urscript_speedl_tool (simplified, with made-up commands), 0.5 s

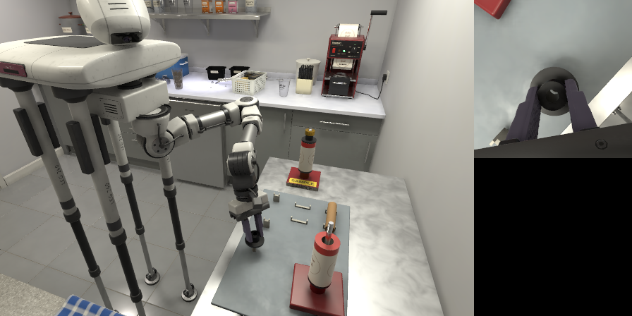R 45 613 600, 17 95 -27, -85 0 -53, 28. Base. Camera 687, -1 50 86, 100 1 0

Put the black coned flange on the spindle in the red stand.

speedl(in_tool([0.146, -0.026, -0.162, 0.05, 0.00, -0.16]), a=5)
rq_move(255)
set_base([0.000, 0.000, 0.000])
